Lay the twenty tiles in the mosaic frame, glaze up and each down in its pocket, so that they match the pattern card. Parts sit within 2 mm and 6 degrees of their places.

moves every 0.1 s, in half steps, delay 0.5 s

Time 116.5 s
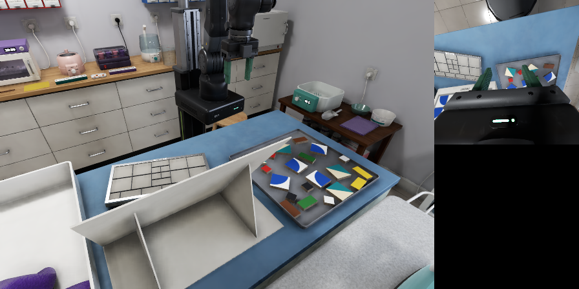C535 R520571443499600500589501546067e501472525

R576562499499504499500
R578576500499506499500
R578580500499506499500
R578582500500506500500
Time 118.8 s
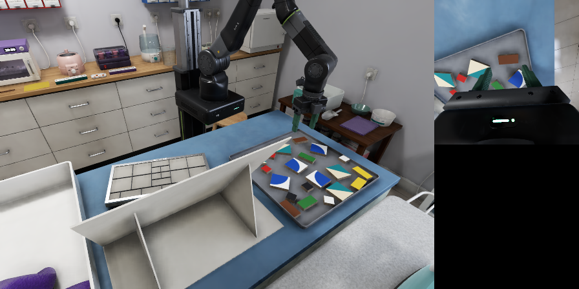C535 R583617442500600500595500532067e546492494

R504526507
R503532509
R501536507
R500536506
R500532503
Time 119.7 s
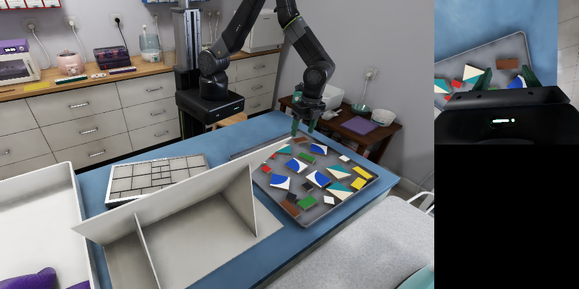C535 R584624443499600500595501532067e549495493

hold
R499500501500500500486
hold
hold
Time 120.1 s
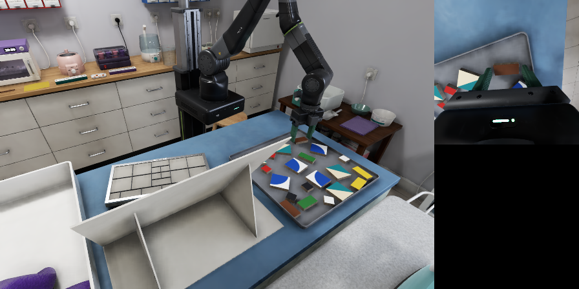C535 R584630443500600500595500532067e552498490

hold
hold
hold
hold
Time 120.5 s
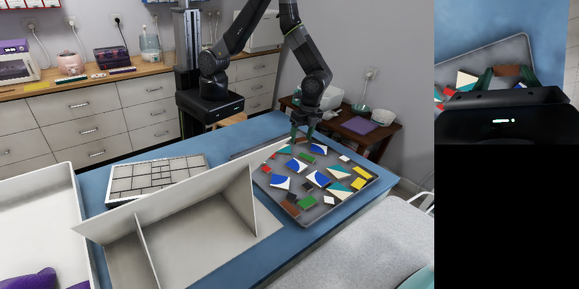C535 R584631444499600500595501532067e552499490

hold
R497488500500500500490
R497474500
R492458497
R480448491
R455458479500502500500
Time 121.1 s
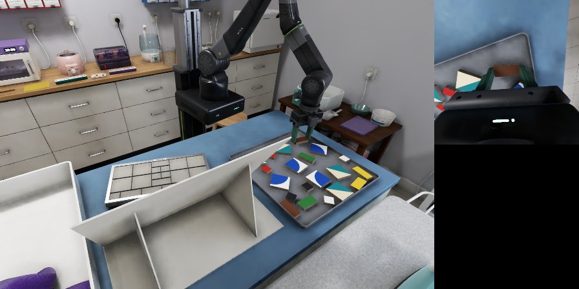C535 R584631444499600500595501532056e553499490

R430478467
R412494457500502500500
R405498453500502500500
R402498453500502500500
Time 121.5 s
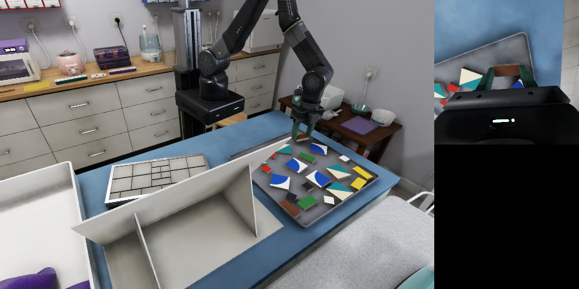C535 R584627443499600500595501532056e550496492

R400498454
R402498453
R402498453499502501500
R402500453
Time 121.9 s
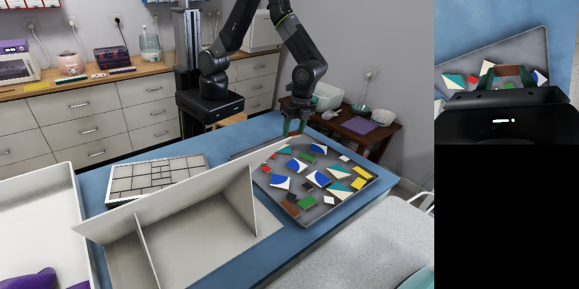C535 R571621436500600500595500531056e541492490

R402500453499502501500
R403498454500502500500
R403498454500502500500
R403498451
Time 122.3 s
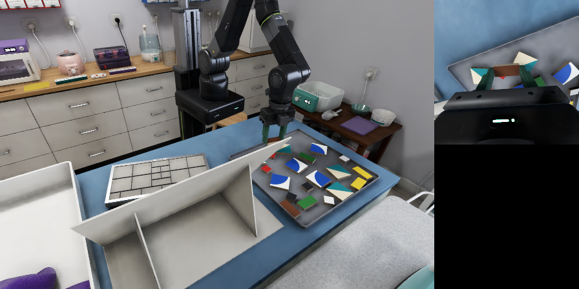C535 R550621426500600500595500530056e531491483

R402498453500502503500
R403498454
R403500454499502501500
R403498454
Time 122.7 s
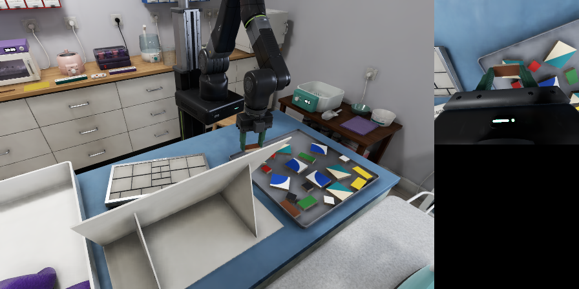C535 R529621416500600500596500529056e521492476

R403498454500502500500
R403498454
R403498454499502501500
R403498454499502501500
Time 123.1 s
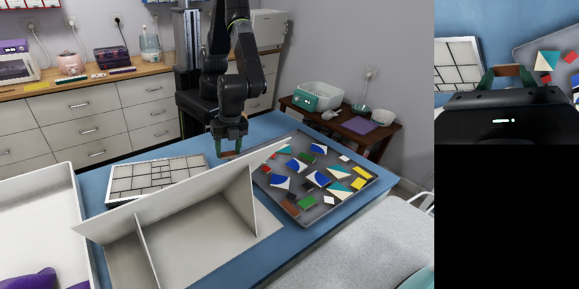C535 R508621405500600501596500528056e511495469

R405498456499502501500
R405498453
R405498453500502500500
R403500454
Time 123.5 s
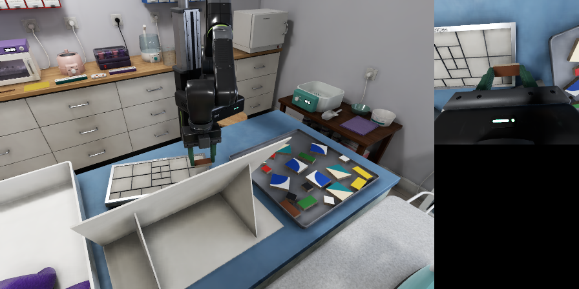C535 R487621394500600501596499526056e500500462

R405504456499502501500
R410510459499502501500
R422514464
R447512476
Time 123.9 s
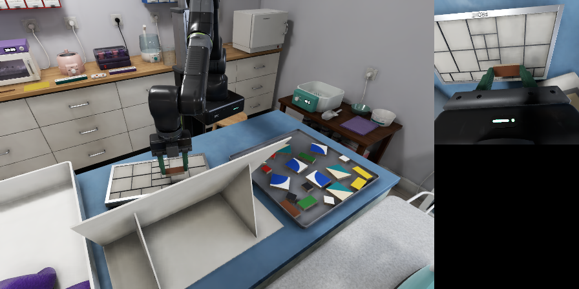C535 R466621384500600500597500525056e489507455

R472506488499502501500
R490500496
hold
hold
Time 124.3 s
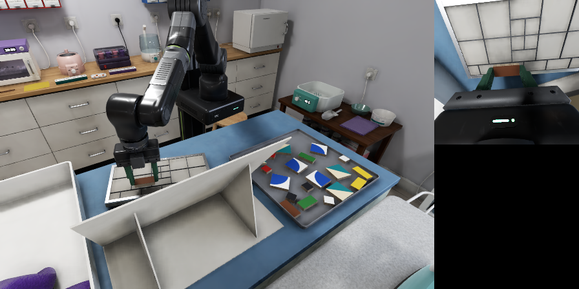C535 R446622374500600500597500524056e478518448

hold
hold
R501498504
R503498506
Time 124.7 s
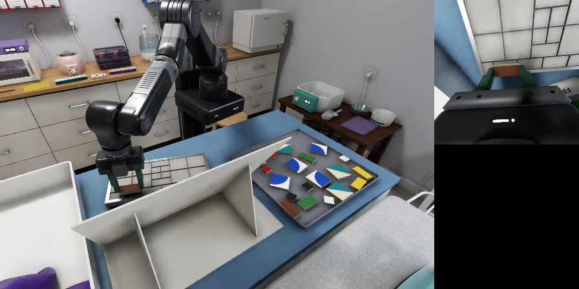C535 R438624370500600500597500523056e474524445

hold
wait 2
R499502501500498500507
R496508501
R496514501
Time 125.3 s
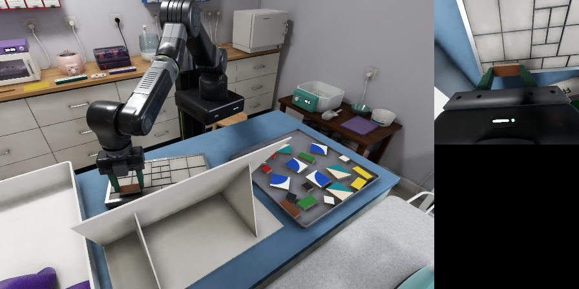C535 R438625370500600500597500523056e474524445

R499512501
R500508503
R500504503
hold
hold
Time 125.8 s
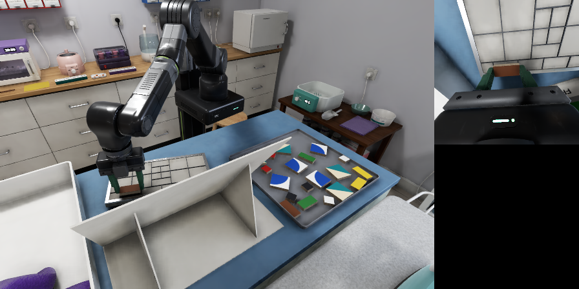C535 R438625370500600500597500524056e474525445

hold
R501498504500500500510
R501498504500500500505
hold
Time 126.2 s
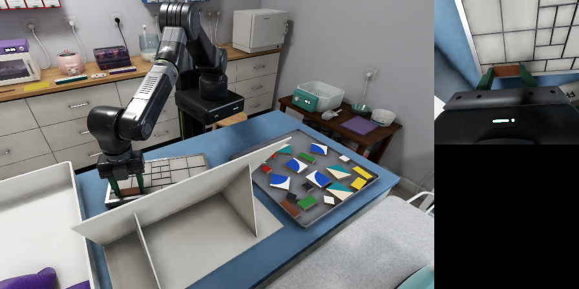C535 R438628370500600500597500524056e473526444

hold
hold
hold
hold
hold
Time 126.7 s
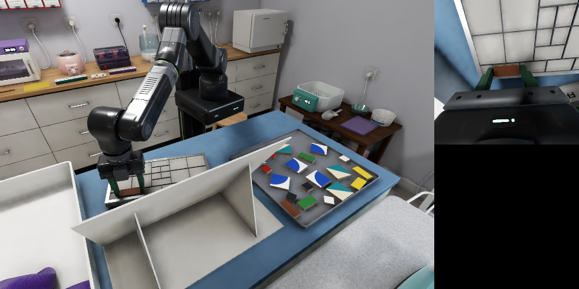C535 R438628370500600500597500524067e473526444

R500490503499500499506
R503482503
R513472510500498500500
R529468519500496500500
R554474534500494500500
R575486547500492500500
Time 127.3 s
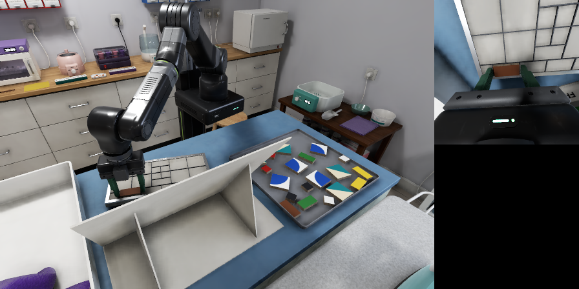C535 R438628370500600500597500524062e473526444

R588496551500492500500
R592498553500492500500
R595498553500492500500
R598498550500492500500
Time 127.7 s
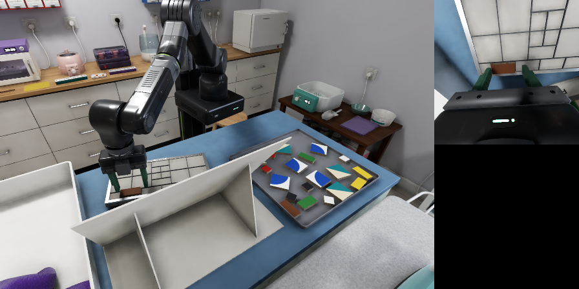C535 R441623372500600500597500525068e475521447

R598498547500490500500
R598498544500490500500
R600498543501492499500
R601498539501492499500
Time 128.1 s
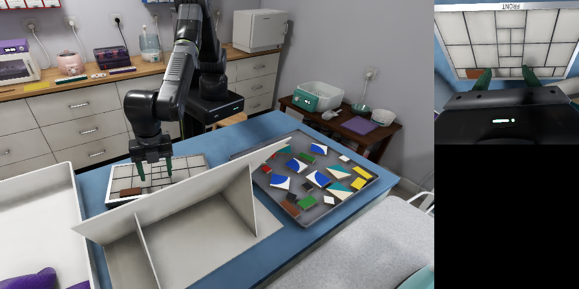C535 R458622382500600500595500531068e485510453

R603498535500492500500
R604498530500492500500
R604498525499490499500
R606498521500490497500
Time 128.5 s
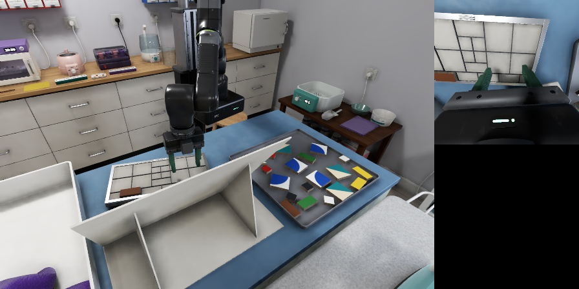C535 R479622391499600499593501537068e496502460

R607498511501492499500
R607498502500492500500
R606498492500492500500
R605498482
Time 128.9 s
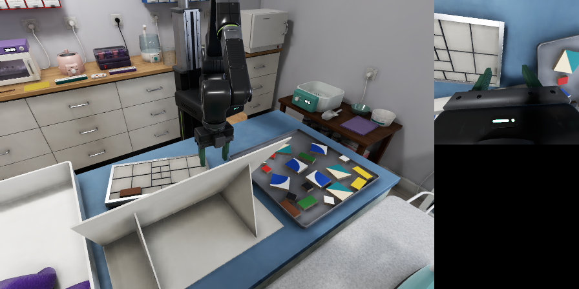C535 R501622399499600500591501542068e508498465

R600498468
R594500454
R586498439499498499500
R578498431
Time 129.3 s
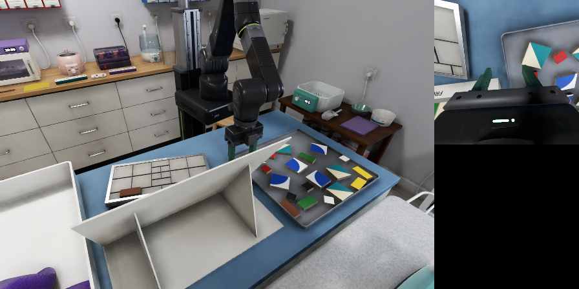C535 R527622400499600500587501549068e522500467

R568502421
R558506413
R546514415
R534520423
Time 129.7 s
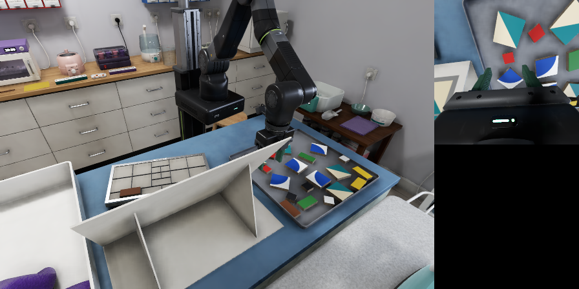C535 R546622394499600500587501550068e530505464

R521518447
R509510472
R503500492
hold
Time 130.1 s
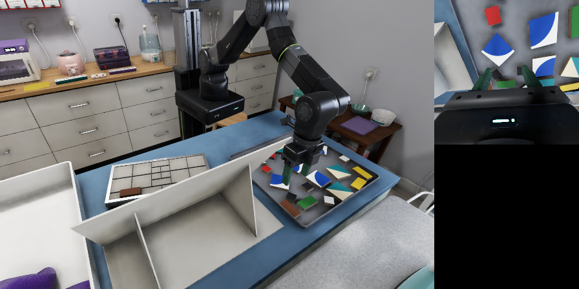C535 R562623374499600500586500551068e540525453

hold
hold
R500506500
R500514500
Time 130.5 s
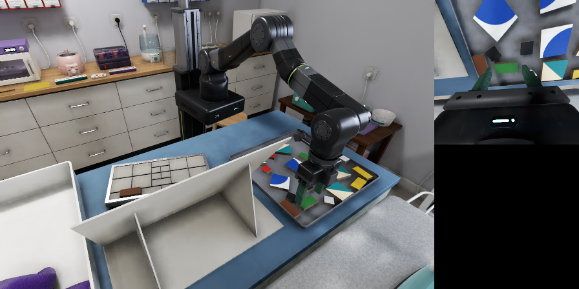C535 R566626364500600500586500551068e542535448

R500518500500502500500
R500516503
R500512503
R500508503
hold
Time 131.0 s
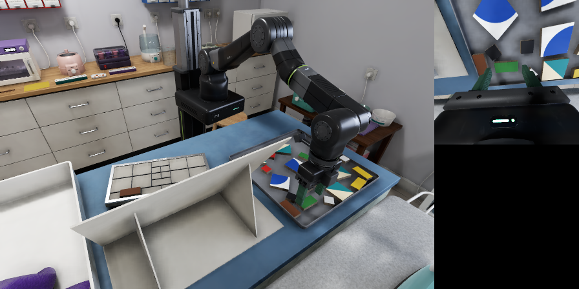C535 R567627364500600500586500551068e542535448

hold
R500498503500500500486
hold
hold
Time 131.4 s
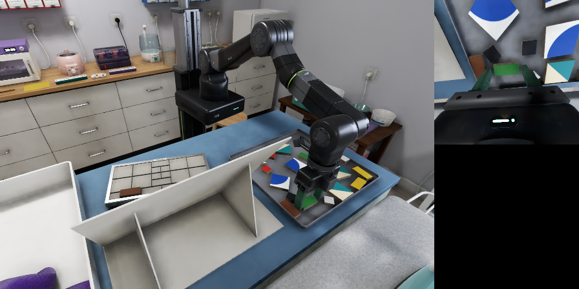C535 R567631364500600500587500550068e542537447

hold
hold
R499496501500500500496
hold
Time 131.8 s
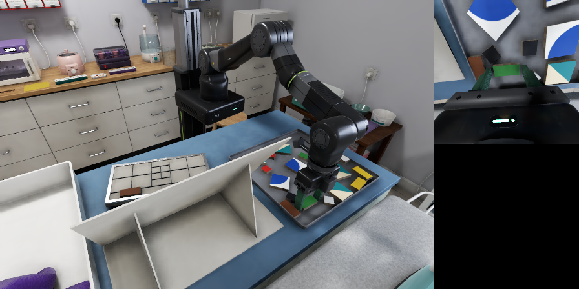C535 R567631364500600500587500550068e542538447

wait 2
R500488503500500500490
R500476503
R498456510
R495446524
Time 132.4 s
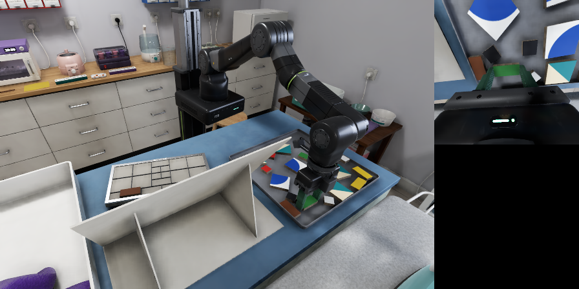C535 R567631364500600500587500550056e542538447

R488456551500504500500
R477478577500506500500
R463492594500506500500
R451496597500506500500
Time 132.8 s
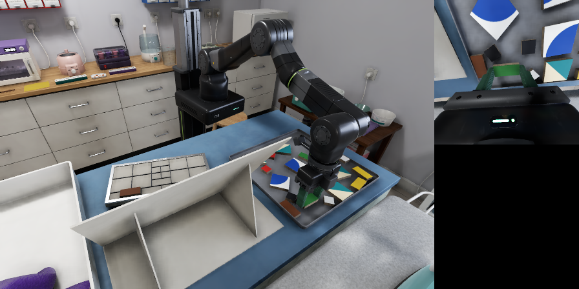C535 R567628364500600500587500550056e542537447

R436496589500506500500
R423498579501508501500
R411498566501508501500
R403498552501506501500
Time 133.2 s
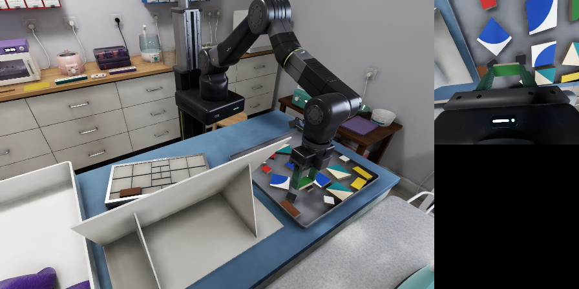C535 R563621376500600500588500548056e540522454

R395498535500506500500
R391498522500508500500
R391498511500508500500
R391498502501506501500
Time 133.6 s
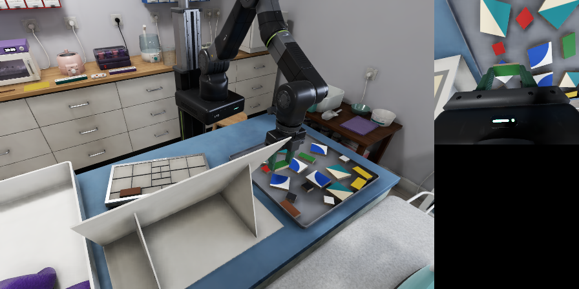C535 R548621394500600500590500543056e532506464

R390498492501506501500
R390498486500508500500
R390498481499508501500
R393498475499506501500
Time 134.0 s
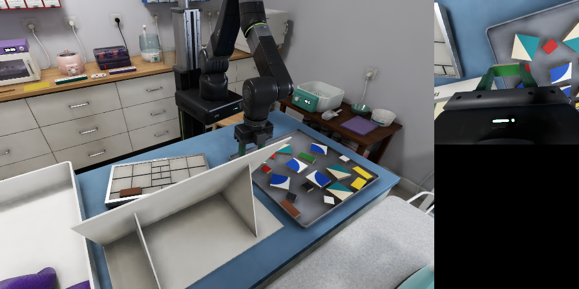C535 R526621400500600500592500538056e521499468

R394498471499506501500
R395500468500508500500
R396500467501508501500
R399504464500506503500
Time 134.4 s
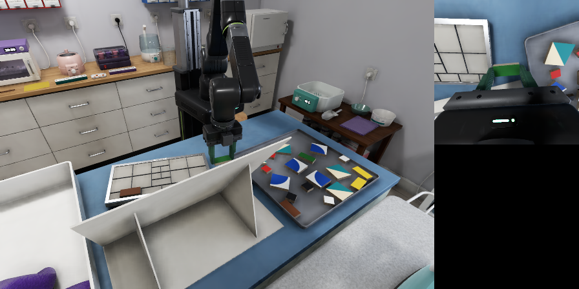C535 R502621398501600500594499533056e509498466

R407510464499506501500
R419514467499506501500
R442512478499504501500
R471506490
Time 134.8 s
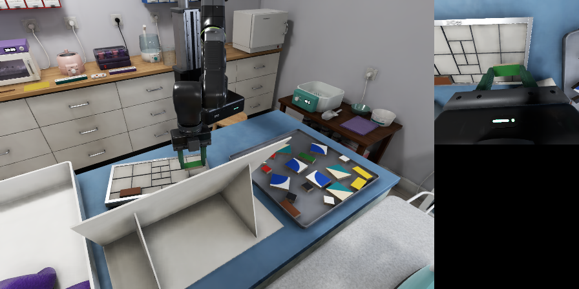C535 R479621391501600500596499528056e497501461

R490500498500502500500
hold
hold
hold
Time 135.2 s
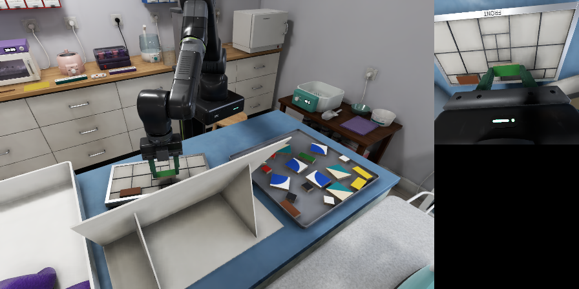C535 R460624383500600500597500524056e487509454

R500504503500500500507
R500510503
R500512503
R500512503
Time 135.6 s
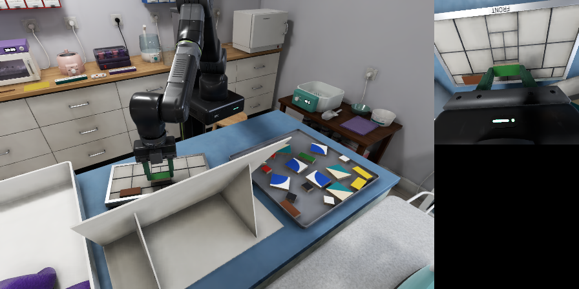C535 R458624382500600500597500523056e485511453

R500510503
R500506503
hold
hold
hold
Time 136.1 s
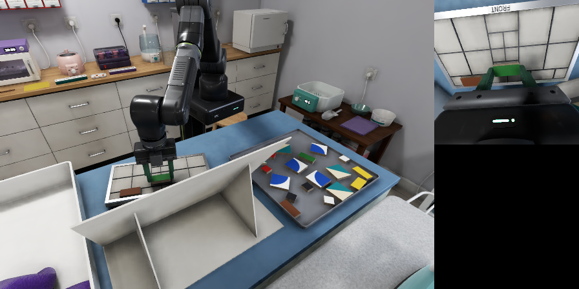C535 R458626382500600501597500523056e485512452

R500498503497500500510
R500498503497500500505
R500498503500500500500
hold
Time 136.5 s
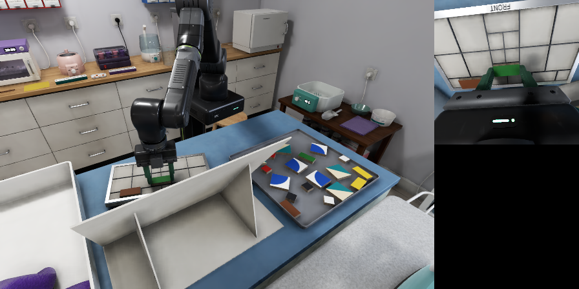C535 R458628382500600501597500523057e484513451

hold
hold
hold
hold
R500490503
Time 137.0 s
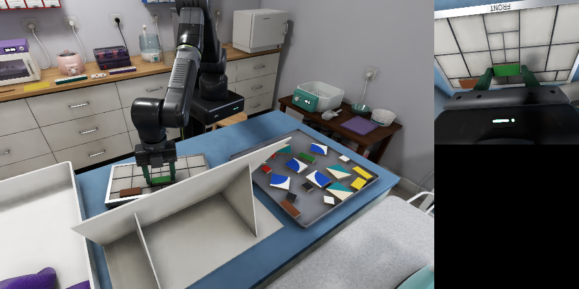C535 R458628382500600500597500523067e484513451

R501482504
R514472512500496500500
R529466522500494500476
R556474538500490500500
R581488550500486500500
R597496554500484500500
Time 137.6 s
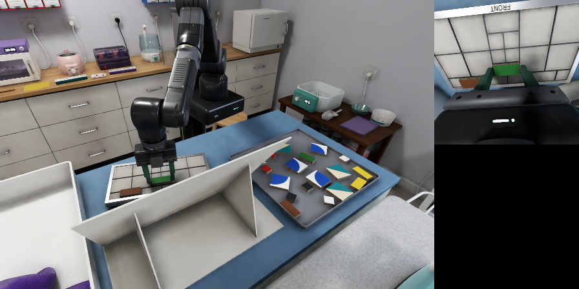C535 R458627383500600500597500523062e484512451

R602498552500484500500
R605498546500484500500
R610498539500484500500
R611498532501484499500
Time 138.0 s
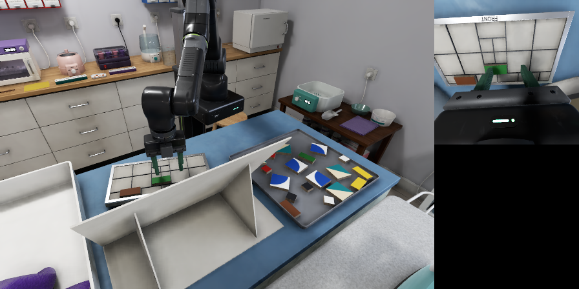C535 R466622388500600500596500529058e488506456

R613500525501484499500
R614498518499484499500
R614498512499484499500
R614500504500484500500
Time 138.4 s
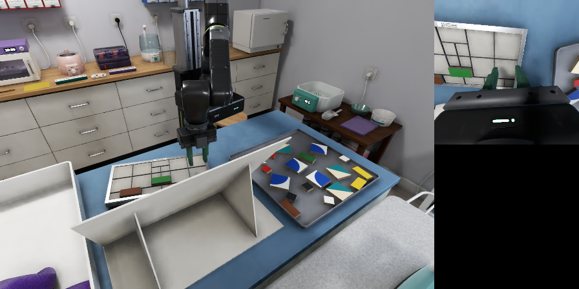C535 R489622398499600500592501540038e500499463

R613506497501484499500
R605514491501484499500
R591520488499486499500
R562518490499490499500
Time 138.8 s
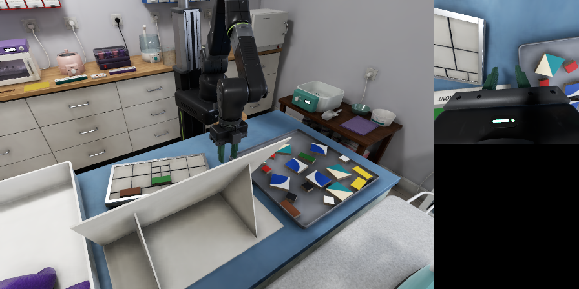C535 R513622402499600500586501551038e512497467

R534510495499494499500
R511502500
hold
R499498501
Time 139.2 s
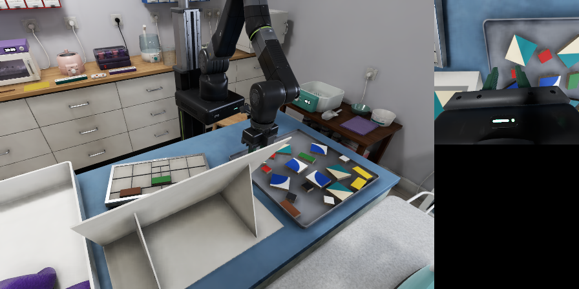C535 R536624401499600500580500561038e525501467

hold
hold
hold
hold
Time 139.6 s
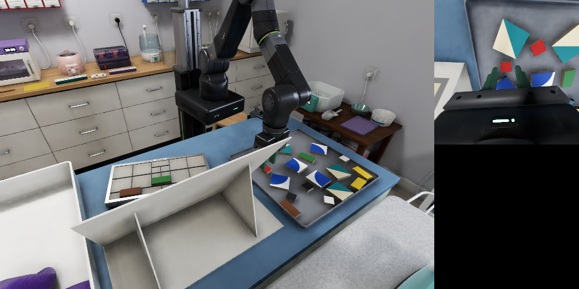C535 R543626400500600500577501564038e530504466

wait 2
R500506500
R500512500
R500516500
R499516501500502500500
R499512501
R500508503
hold
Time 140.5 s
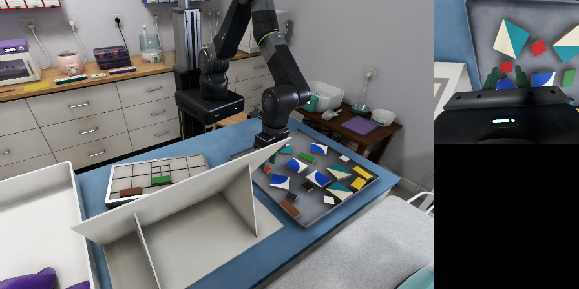C535 R543627400500600500577500564038e530504465

R500500503
R499498501500500500486
hold
hold
